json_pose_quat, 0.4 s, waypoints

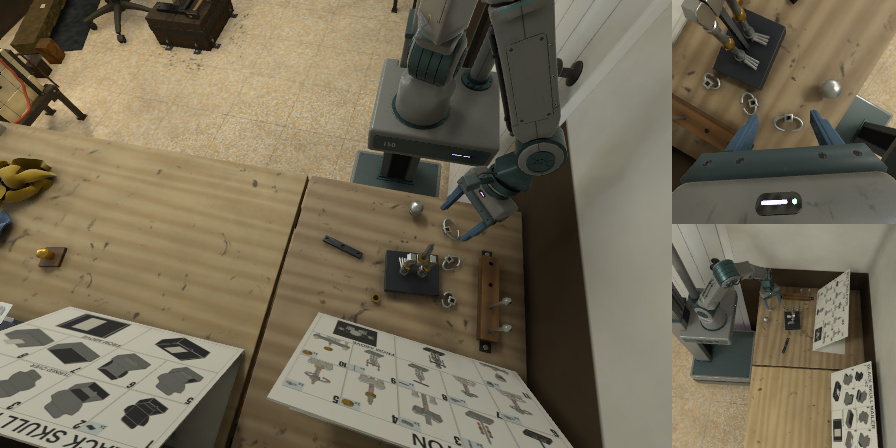R 417 109 896, 21 -29 -93, -82 -57 -1, 74. Base. Camera 760 -78 1526, -40 -11 -91, -21 98 -2
{"arm": {"position": [0.417, 0.109, 0.896], "rotation": [0.080, 0.871, -0.456, 0.164], "gripper": 0.074}, "base": [0.000, 0.000, 0.000]}

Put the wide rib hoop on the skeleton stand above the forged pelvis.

{"arm": {"position": [0.403, 0.118, 0.860], "rotation": [0.087, 0.844, -0.508, 0.151]}}
